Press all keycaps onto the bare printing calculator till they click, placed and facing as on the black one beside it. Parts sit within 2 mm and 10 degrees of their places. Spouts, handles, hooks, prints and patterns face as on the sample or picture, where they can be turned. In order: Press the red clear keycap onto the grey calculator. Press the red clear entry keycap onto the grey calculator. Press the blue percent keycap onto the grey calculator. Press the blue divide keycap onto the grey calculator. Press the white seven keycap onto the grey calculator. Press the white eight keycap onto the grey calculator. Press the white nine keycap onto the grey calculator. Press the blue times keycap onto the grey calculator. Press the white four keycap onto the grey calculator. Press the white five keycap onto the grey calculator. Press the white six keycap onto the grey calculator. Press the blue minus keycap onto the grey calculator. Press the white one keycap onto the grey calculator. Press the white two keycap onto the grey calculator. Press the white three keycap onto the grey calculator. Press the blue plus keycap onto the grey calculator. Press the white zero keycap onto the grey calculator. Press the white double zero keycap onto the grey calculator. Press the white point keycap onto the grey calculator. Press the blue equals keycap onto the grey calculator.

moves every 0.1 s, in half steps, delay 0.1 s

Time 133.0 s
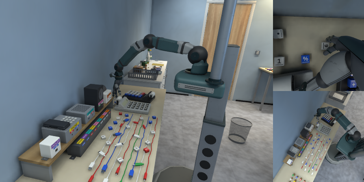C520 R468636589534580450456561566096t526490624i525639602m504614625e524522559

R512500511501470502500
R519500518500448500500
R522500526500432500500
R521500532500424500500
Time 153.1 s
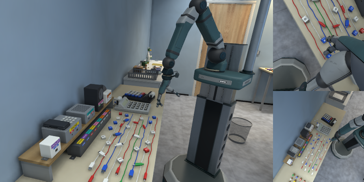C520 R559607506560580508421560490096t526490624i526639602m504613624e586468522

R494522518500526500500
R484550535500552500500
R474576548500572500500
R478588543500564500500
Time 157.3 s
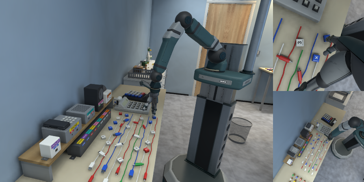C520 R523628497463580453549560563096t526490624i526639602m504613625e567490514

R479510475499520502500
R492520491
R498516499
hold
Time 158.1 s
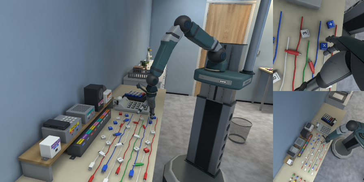C520 R518631492457580457556560556096t526490624i526639602m504613625e565494511

R500514500
R500522500
R500524500
R502516497500492500500
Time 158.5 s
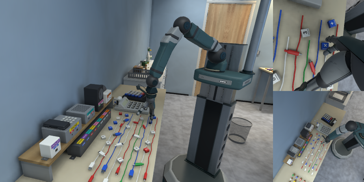C520 R518635492458580457557560557096t526490624i526639602m504613625e564497510

R508506493500480500500
R518500489500456500500
R530500483500432500500
R539500484500416500500
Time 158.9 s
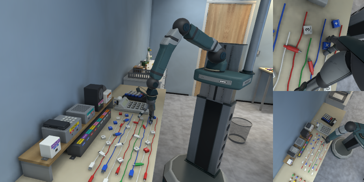C520 R521636490469580449542560568096t526490624i526639602m504613625e564497510

R544500488500410500500
R545498496500410500500m500500499
R543498502500412500500
R542500511500412500500
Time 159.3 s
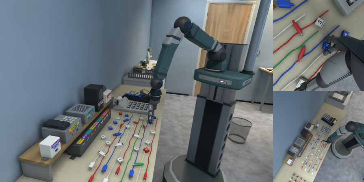C520 R532636488506580440492560579096t526490624i527640602m504613625e565494510

R540500517500412500500
R536500522500414500500
R533500527500416500500m500501500
R528500533500416500500
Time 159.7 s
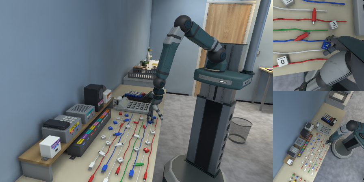C520 R542636492541580456445560558096t526490624i527640602m504613624e565493512

R523500537501418498500
R515500536501422498500
R509500534500428500500i499500500m499500501
R504500525500448500500
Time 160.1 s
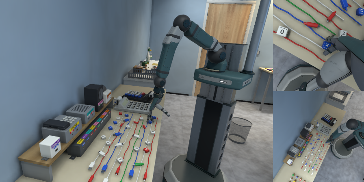C520 R547636501559580486422560518096t526490624i527640602m504613624e564492516

R502500514500470500500
R501500506
Rm501500499
hold
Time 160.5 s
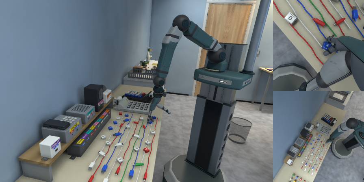C520 R547636504560580498420560503096t526490624i526640602m503613625e564492516

hold
R501500506500488500500
R500500510500480500500
R501500506500490500500
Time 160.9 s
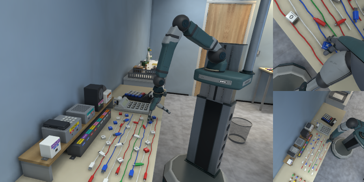C520 R547636506560580503420560497096t526490624i526640602m504613624e564492517

R500496497500506500500
R500472490
R500452483500496500500
R498460469500466500500
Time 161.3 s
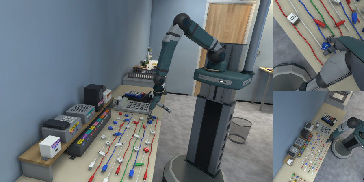C520 R547631504560580502420560497096t526490624i526640602m504613624e567488517

R497480453501436498500
R490494440501414498500
R484498434500408500500
R482500440500420500500
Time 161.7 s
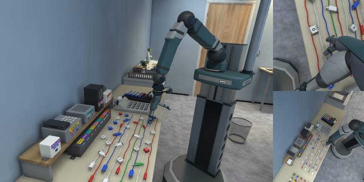C520 R545628493550580534435560454096t526490624i526640602m504613624e570489508

R483502453500438500500
R487512473500464500500
R496520489
R498516499
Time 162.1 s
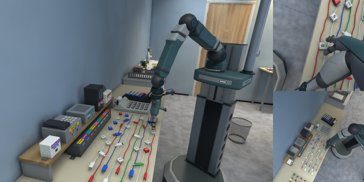C520 R542630487537580548451561437096t526490624i526640602m504613624e570493503

R502506501500500500500
hold
R500500500
hold
R500506500
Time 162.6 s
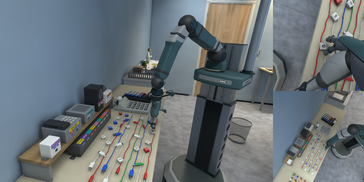C520 R542631487537580548451561437096t526490624i526640602m504613624e569494502

R502514501
R502522501
R502524501
R501516498499504502500
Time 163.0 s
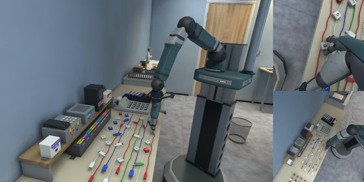C520 R542635487538579548451561437096t526490624i526640602m504613624e568497502

R505506494499514502500
R515502486500538500500
R521500478500560500500
R520500470500574500500
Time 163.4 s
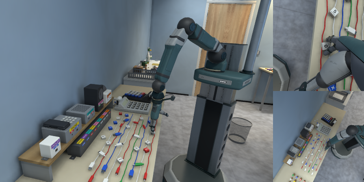C520 R545636484548580536436560452096t526490624i526640602m504613624e569497501

R519500464500580500500
R514500461500582500500
R507500460500582500500
R500500460500582500500
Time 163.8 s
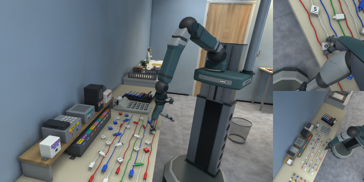C520 R549636474560580503420560496096t526490624i526640602m504613624e571496498

R495500459500582500500
R490500460500582500500
R483500463500582500500
R478500466500584500500
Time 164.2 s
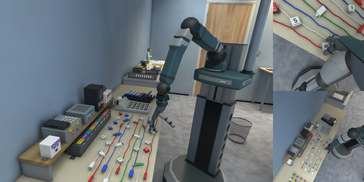C520 R546636465551580468432560542096t526490624i526640602m504613624e572497495

R473500470500586500500
R467500473500586500500
R462500477500586500500
R459500485500588500500
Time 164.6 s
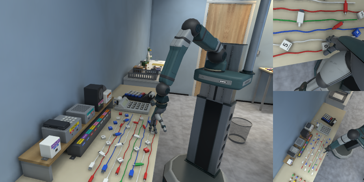C520 R538636458522580444471560575096t526490624i526640602m504613624e572499492

R456500492499588502500
R456500499499586502500
R460500503500578500500
R474500505500556500500
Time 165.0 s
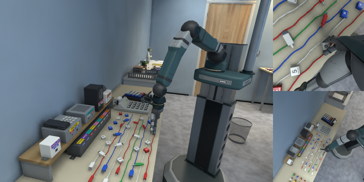C520 R528636457485580442520560578096t526490624i526640602m504613624e571502492

R485500504500532500500
R495500504500514500500
R499500502
hold
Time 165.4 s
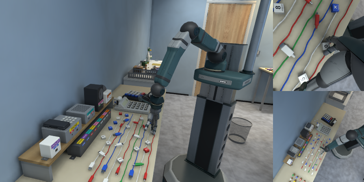C520 R526636458477580445531560574096t526490624i526640602m504613624e571502492

hold
R507496498500486500500
R511490496500474500500
R512460494499474502500
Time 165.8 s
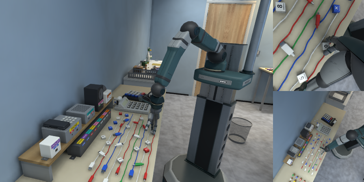C520 R527635457482580443524560576096t526490624i526640602m504613624e571501492

R512434491499474502500
R519432481496458505500
R527452473496438509500
R531476471494426511500
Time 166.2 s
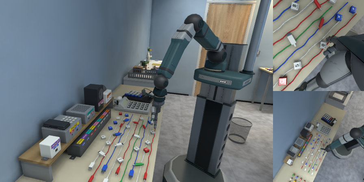C520 R532622453498578438497562578096t526490624i526640602m504613624e577491494

R532492474496422512500
R531502481498420513500
R529504484498420516500
R527506487500422517500
